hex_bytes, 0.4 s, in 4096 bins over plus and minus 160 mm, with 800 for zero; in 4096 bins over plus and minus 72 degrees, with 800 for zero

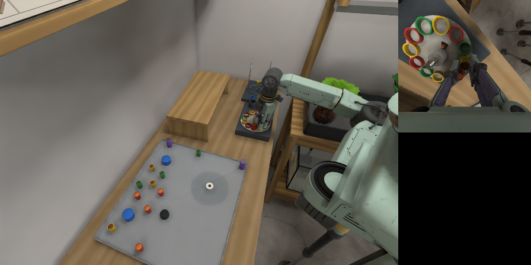R 279 683 730, 0 100 0, 39 0 -92, 20. Base. Camera 762, -2 71 70, 100 3 0

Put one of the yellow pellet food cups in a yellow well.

800800800800800800B55800800800
